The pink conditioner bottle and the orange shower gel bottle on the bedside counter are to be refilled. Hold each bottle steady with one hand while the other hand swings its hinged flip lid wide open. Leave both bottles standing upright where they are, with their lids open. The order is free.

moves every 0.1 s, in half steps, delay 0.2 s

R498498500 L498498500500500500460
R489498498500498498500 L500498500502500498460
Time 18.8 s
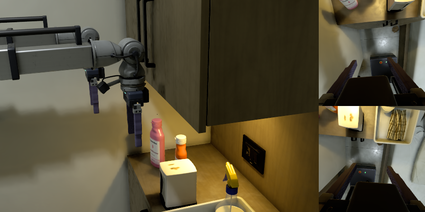C520 R481608480500600500529500404080e457545471 L441608544500600500529500404080e417545537

R475498495501494496500 L502498502503498493460
R467496500504484491500 L513496506504496487500
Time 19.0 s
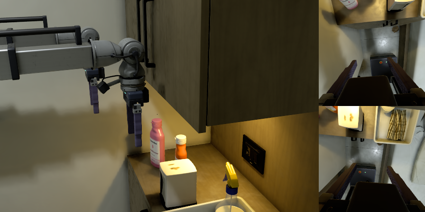C520 R480608480500600500529500404080e456545471 L441608544500600500529500404080e417545537

R474496513507476484500 L525494512506494478460
R487494527508470480500 L536490518509492472468
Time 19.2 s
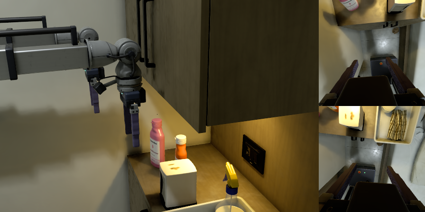C520 R477608479503600501533500406080e452545470 L442608545504600501530500405064e416545536

R495492538510466478500 L541486521512490467500
R498490543512466479500 L541482523512490467500
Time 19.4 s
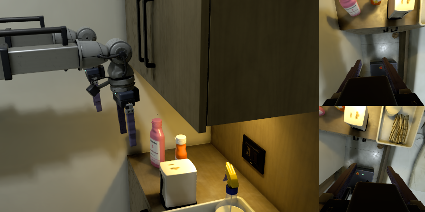C520 R476608482509600505542500409080e447545470 L446608546513599504533500405046e414545536

R497488549512466479500 L541476525514490467500
R496486554515468481500 L540472527514490467500
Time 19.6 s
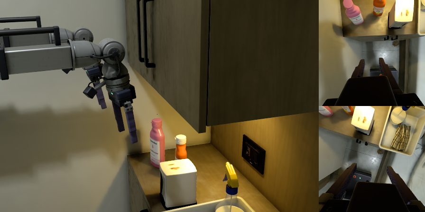C520 R475607486515598510553500415080e443545470 L450606548523597509536500407032e411545535

R493482560517468481500 L538466529516490464500
R492480563519470480500 L535462532516490464500
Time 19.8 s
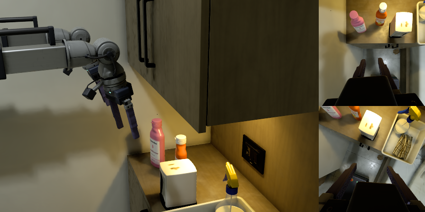C520 R475606491520597516562500421080e439545471 L454604551533593514539500408032e409545535

R488476567519470480500 L531456535516490464500
R486474568521470482500 L529452535518490466500
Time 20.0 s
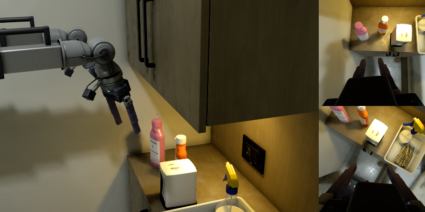C520 R475604497524594524570500429080e436545472 L458600554544588520542500409032e406545534

R483472572523470481500 L527446536518490466500
R479468573523470483500 L523442534520490466500
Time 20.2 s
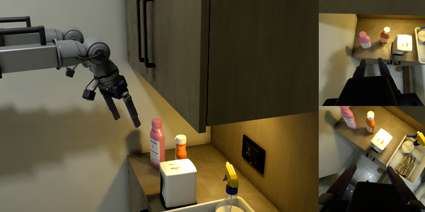C520 R473602504527590533577500436080e434545473 L460596558552581527545500411032e404545534

R476464576526472485500 L519436535520490464500
R476460576526472485500 L515430534520490466500
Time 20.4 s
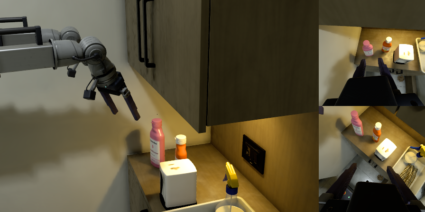C520 R472599511529586542583500444080e431545474 L463591561560573533548500412032e402545533

R476456576528474487500 L511428535520490466500
R474454578530474486500 L506422533522490465500
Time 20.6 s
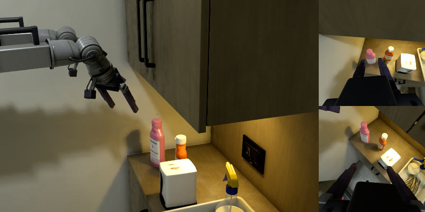C520 R469596519528581552588500452080e429545475 L465585565567563540551500414032e399545532

R476450576530476488500 L504420530524492465500
R476446576530478488500 L501416526524494465500
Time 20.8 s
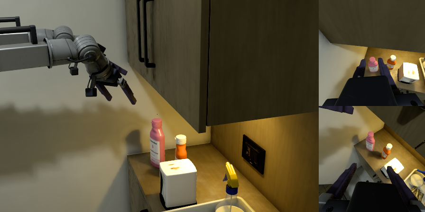C520 R467592526527574562592500460080e428545476 L465578568572552546554500416032e397545532

R479442573533478490500 L499414525522494467500
R483438572533480490500 L494414522522494467500
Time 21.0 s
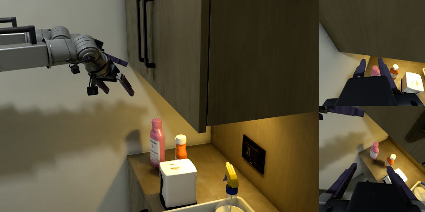C520 R465587534525566571594500467080e427545478 L466570571576539551556500417032e394545531

R488436567533480492500 L493414516522494467500
R493438560531484494500 L494420511523496469500
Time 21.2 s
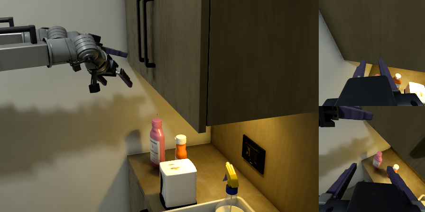C520 R463581541521557579597500474080e428545479 L465562573579527555558500418032e392545531

R500438555531486494500 L496424509521498472500
R505446548528490495500 L498436509518500476500
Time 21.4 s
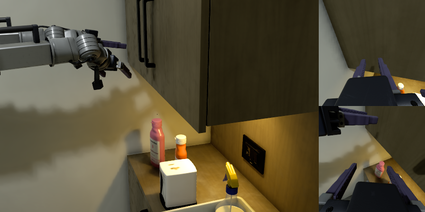C520 R462576547518548586598500480080e429545481 L465555574580515558559500419032e391545530

R507454539522492496500 L502448510513500481500
R507468525514494497500 L505464507510500488500
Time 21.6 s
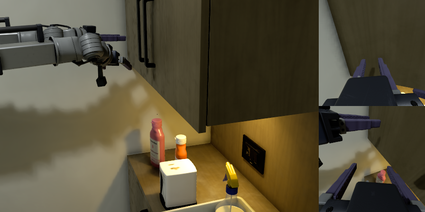C520 R463570552515540590599500483080e431545483 L465549575581505558559500419032e390545531

R504482511508496499500
hold
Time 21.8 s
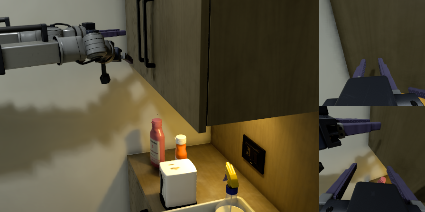C520 R464567555514535593599500485080e433545485 L465545576581500558558500419032e391545531

hold
R498498498
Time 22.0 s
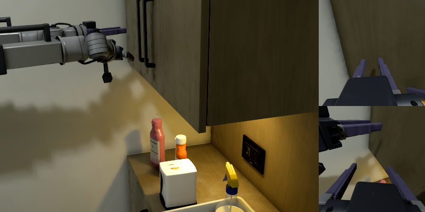C520 R464567556513534593599500486080e434545485 L466545576581499558558501419032e391545531

hold
hold
L498498500
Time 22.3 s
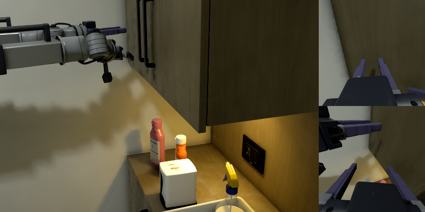C520 R464567556513534593599500486080e434545485 L465545576581498559559501419032e391545531

R498498498 L498496500500500498500
hold
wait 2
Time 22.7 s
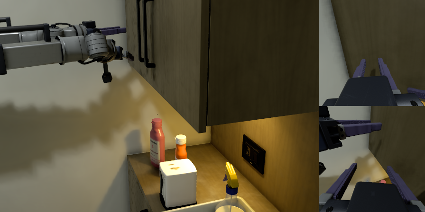C520 R464567556513534593599500486080e434545485 L465544576581498558559500419032e391545532

hold
R500502500 L498502498
R500508498e500512500 L498510498e500512498
R498518498e498520500 L500518498e500520498
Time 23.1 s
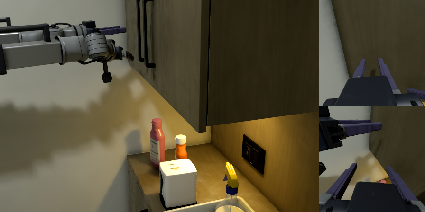C520 R464567556513534593599500486080e434546485 L465544576581498559559500419032e391546532

R498524498e498528500 L500526498e502528500
R500532500e500534500 L500532498e500534500
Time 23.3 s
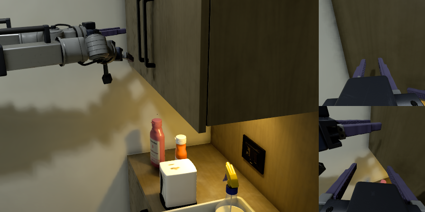C520 R464568556513534593599500486080e433547485 L465546576581498559559500419032e391547531

R500540500e500540500 L498540500e500540500
R500548498e500546500 L500548500e500546500
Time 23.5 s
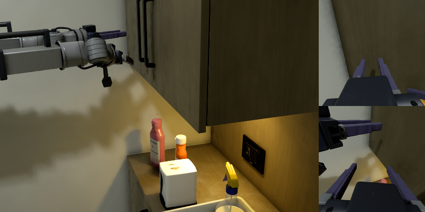C520 R463572556513533593599500486080e433550485 L465549576581498559559500419032e391550531

R500554498e498548500 L500554500e500548500
R500560498e500550502 L500560498e500550500
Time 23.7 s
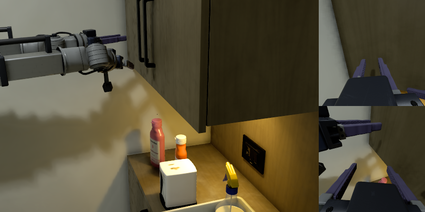C520 R464576556513534593599500486080e434555485 L465554576581498559559500419032e391555532

R500558500e501548504 L498560498e500548498
R498556500e498550502 L498556498e500550500
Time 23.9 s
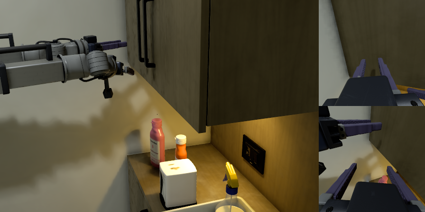C520 R464582556513535593599500486080e434560485 L465560576581499559559500419032e391560531

R498552500e498550500 L500552500e500550500
R498554498e498550500 L500552500e502550500
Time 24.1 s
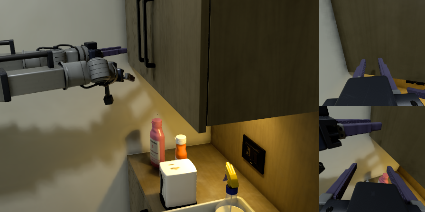C520 R464587556513535593599500486080e434565485 L465565576581500559559500419032e391565531

R500552498e500548500 L500552500e500548500
R500552498e500550500 L498552498e500550498
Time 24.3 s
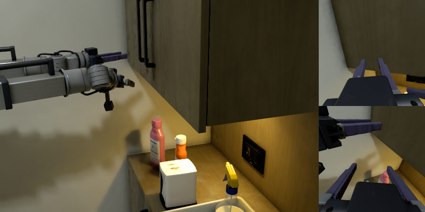C520 R463592556513535593599500486080e434570485 L465570576581500559559500419032e391570531

R500550500e500548500 L498552498e500548498
R500552500e500550500 L498552498e500550500
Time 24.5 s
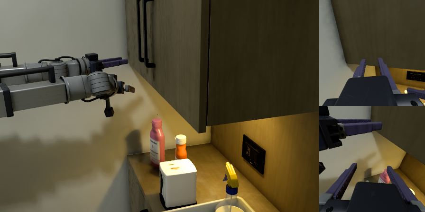C520 R464597556513535593599500486080e434575485 L465575576581500559559500419032e391575532

R500552500e500548500 L500552500e502548500
R500552498e498548500 L500552500e502548500
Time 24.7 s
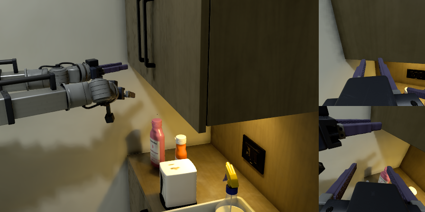C520 R464602556513535593599500486080e434580485 L465580576581500559559500419032e391580531

R498554498e498548500 L500554500e502548500
R498554498e498548500 L500554498e500548500
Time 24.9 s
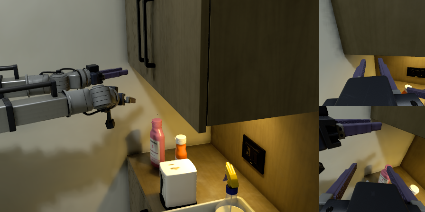C520 R464607556513535593599500486080e434585485 L465585576581500559559500419032e391585531

R498552500e498550500 L500552498e500550500
R500550500e500550500 L500550498e500550498
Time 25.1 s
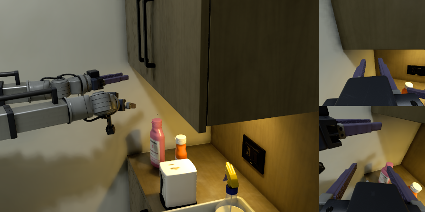C520 R463612556513535593599500486080e434590485 L465590576581500559559500419032e391590532

R500552500e500548500 L498552500e500548500
R500552498e500548500 L498552500e500548500
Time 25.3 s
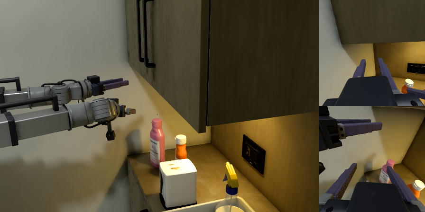C520 R463617556513535593599500486080e434595485 L465595576581500559559500419032e391595531

R500552498e500550500 L498552500e500550500
R500552498e500548500 L500552498e502548498
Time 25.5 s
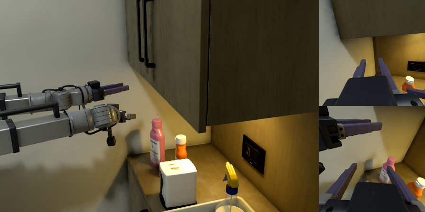C520 R464622556513535593599500486080e434600485 L465600576581500559559500419032e391600532

R500554498e500550500 L500554498e502550498
R500552500e500548500 L500552498e502548500
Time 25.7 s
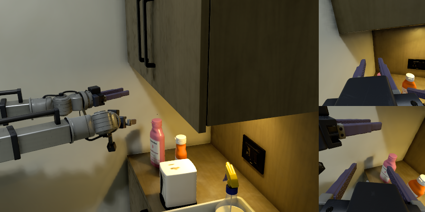C520 R464627556513535593599500486080e434605485 L465605576581500559559500419032e391605531

R500552500e498548500 L500552500e500548500
R498552500e498548500 L500552500e500548500
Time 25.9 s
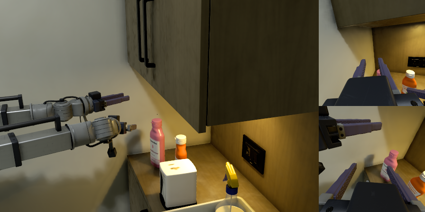C520 R464632556513535593599500486080e434610485 L465610576581500559559500419032e391610531

R498552498e498550500 L500552500e500550500
R500552498e498548500 L498552498e500548498
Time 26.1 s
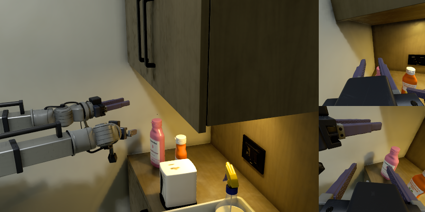C520 R464637556513535593599500486080e434615485 L465615576581500559559500419032e391615531

R500550498e500548500 L498550498e500548498
R500554500e500550500 L498554498e500550500
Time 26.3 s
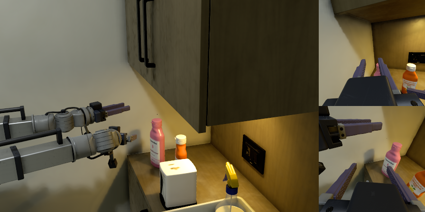C520 R463642556513535593599500486080e433620485 L465620576581500559559500419032e391620531

R500552500e500548500 L500552500e502548500
R500548500e500550500 L500550500e502550500
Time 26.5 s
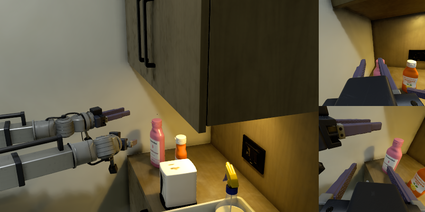C520 R463647556513535593599500486080e434625485 L465625576581499559559500419032e391625531

R500542498e498548498 L500542500e502548500
R498534498e498542498 L500534498e500542500
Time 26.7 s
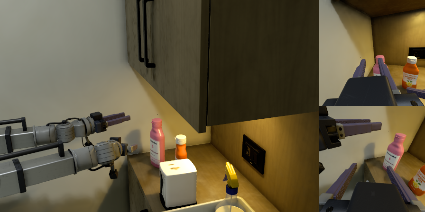C520 R464652556513535593599500486080e434630485 L465630576581499559559500419032e391630531

R498524498e498530498 L500524498e500530500
R500514500e500516500 L500514498e500516500
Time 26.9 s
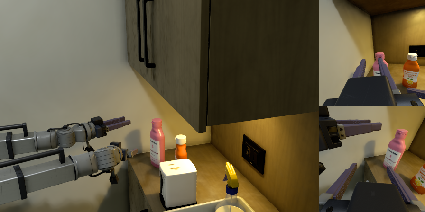C520 R464656556513534593599500486080e433635485 L465634576581498559559500419032e391635531

hold
R500500500 L498500500
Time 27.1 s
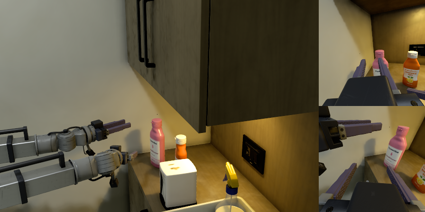C520 R463658556513533593599500486080e433637485 L465636576581498559559500419032e391637531

hold
hold
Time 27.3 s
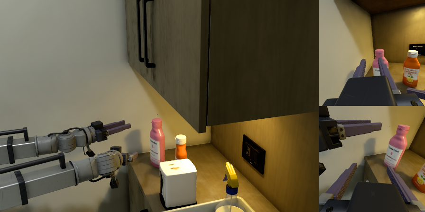C520 R464658556513534593599500486080e434637485 L465636576581498559559500419032e391637531

hold
R513500506 L502498498
R531502514498500500500 L506498499
R554504528 L513496502
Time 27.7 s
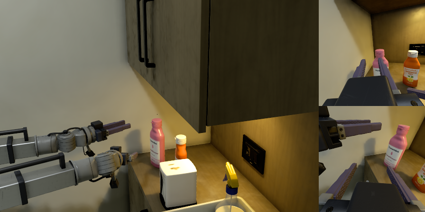C520 R464658556513534593599500486080e434637485 L465636576581498559559500419032e391637531

R567502542498498500500 L519496504
R578500548 L524496508
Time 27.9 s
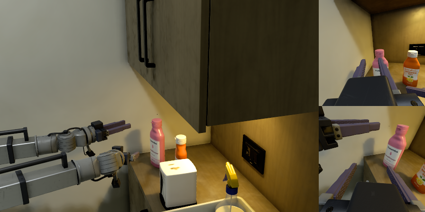C520 R467659558513534593599500486080e439637488 L466636576581498559559500419032e392637532

R580498548 L524496508
R575498543 L522496508502500500500
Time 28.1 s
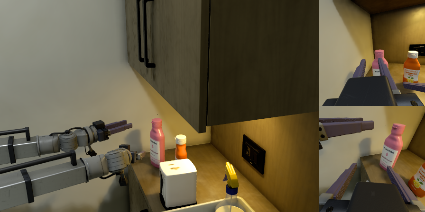C520 R474659562512535593599500487080e447637493 L468636577581498559559500419032e394637532

R566498538 L520496508
R550500529 L516496509
